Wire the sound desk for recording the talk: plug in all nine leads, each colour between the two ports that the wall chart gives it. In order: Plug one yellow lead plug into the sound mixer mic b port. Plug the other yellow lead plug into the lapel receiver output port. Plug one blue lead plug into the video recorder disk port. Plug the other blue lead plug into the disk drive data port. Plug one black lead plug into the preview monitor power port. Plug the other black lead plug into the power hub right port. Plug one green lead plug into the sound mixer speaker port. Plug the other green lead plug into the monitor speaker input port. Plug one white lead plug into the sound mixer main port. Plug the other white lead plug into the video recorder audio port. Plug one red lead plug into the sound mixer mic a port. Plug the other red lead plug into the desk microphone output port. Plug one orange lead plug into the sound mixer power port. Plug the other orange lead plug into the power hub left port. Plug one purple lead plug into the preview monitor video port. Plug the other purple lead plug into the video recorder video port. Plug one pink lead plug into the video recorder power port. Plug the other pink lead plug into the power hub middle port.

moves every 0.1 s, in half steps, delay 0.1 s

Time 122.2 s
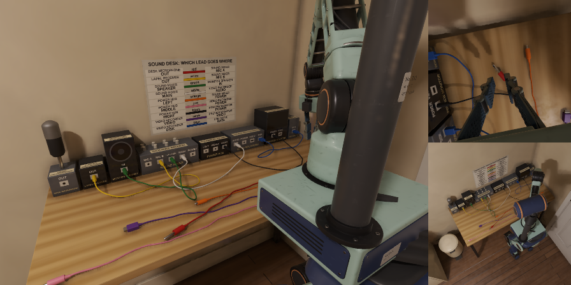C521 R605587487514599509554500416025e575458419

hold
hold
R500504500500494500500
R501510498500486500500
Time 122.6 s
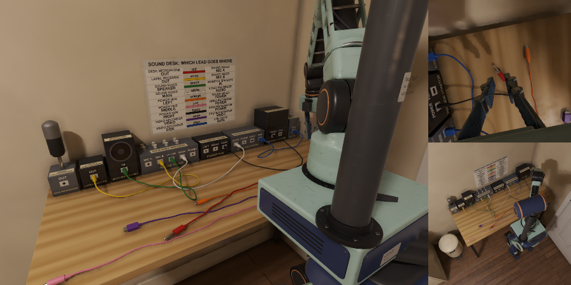C521 R605587487514599510555500417025e575458420

R500518494500476500500e520502498
R498522493500470500500e524502497
R498524493500468500500e524502497
R497524495500466500500
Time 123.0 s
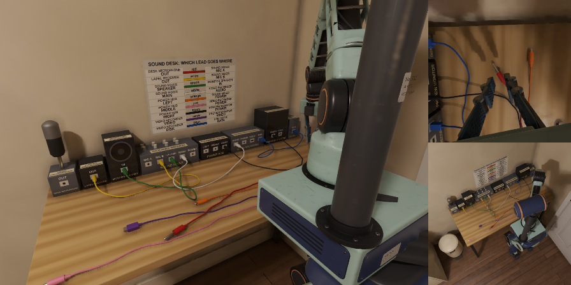C521 R605592486512599512571500430025e580459419

R498528493500468500500
R498534493502472501500
R499540496502482501500
R501542498500490500500
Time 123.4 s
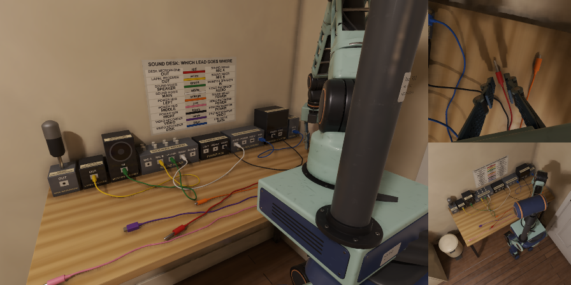C521 R605599484509598515584500446025e584462421

R500532500
R500522500
R500510500
hold
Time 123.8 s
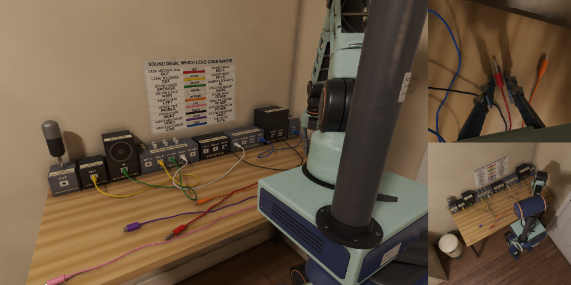C521 R605603484509598515585500447025e585464424

R500508500500500500490
R500508500500500500490
R500508500500500500490
R500508500500500500491
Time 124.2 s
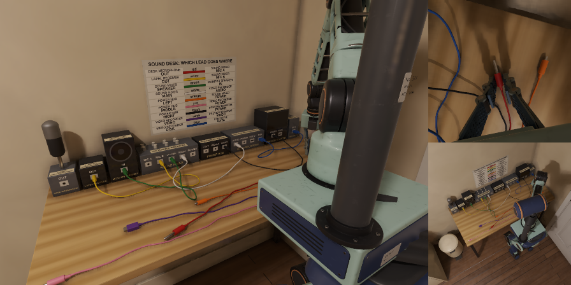C521 R605604485510598515585500448015e585464424

R500506500500500500492
R500506500499500502493
R500506500499500502493
hold
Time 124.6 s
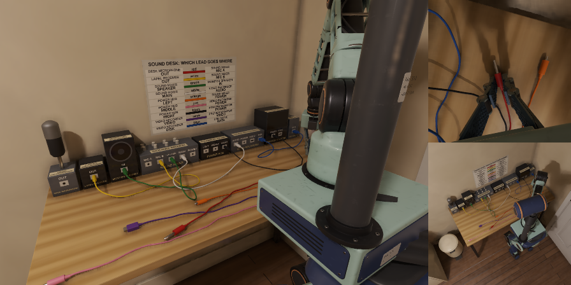C521 R605604485509598515585500448014e586464424

hold
hold
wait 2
R490486499500498500500
R480464498500494500500
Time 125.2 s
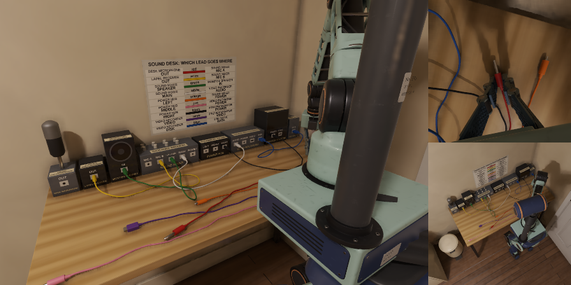C521 R604603484509598515586500448014e585464423

R469434498500490500500
R460418500500488500500
R449414496498484499500
R438420490498482499500
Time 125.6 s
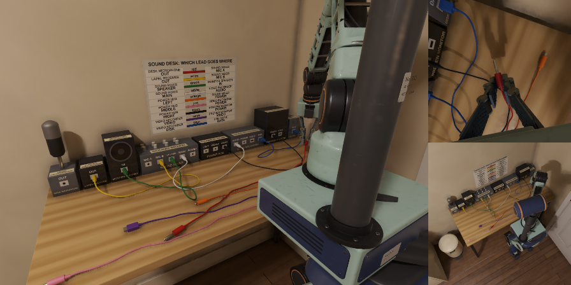C521 R595586484508598516590500457014e580454413

R422442481500482500500
R411464471499482502500
R403480469499484502500
R402490466498484499500
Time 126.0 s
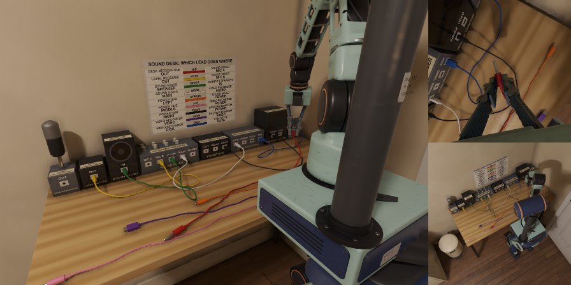C521 R576577478505598517595500469014e572447403

R402494466498482499500
R402492464499482502500e476488477
R400492464499484502500e480490479
R402492464499484502500
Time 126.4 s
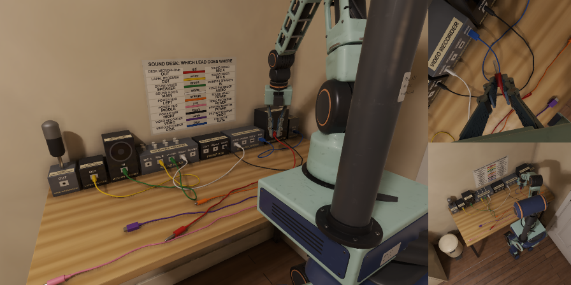C521 R554575471504598518598500482014e565444398

R400494465497482501500
R400494465499484502500
R400496464500484500500
R400498464500484500500
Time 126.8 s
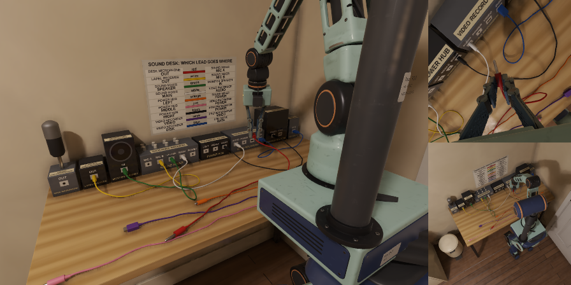C521 R532574463502598518600499494014e559443395

R400502465499484502500
R402506466499484502500
R402508464499484502500
R398508463499484502500
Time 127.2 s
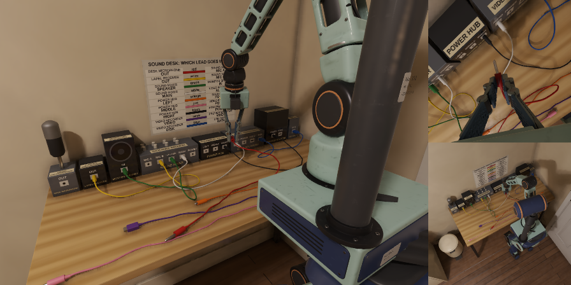C521 R510575456499598518600500506014e551444396

R400512464500484500500
R402514466500484500500
R402516466499486502500
R402518464499486502500e455524521
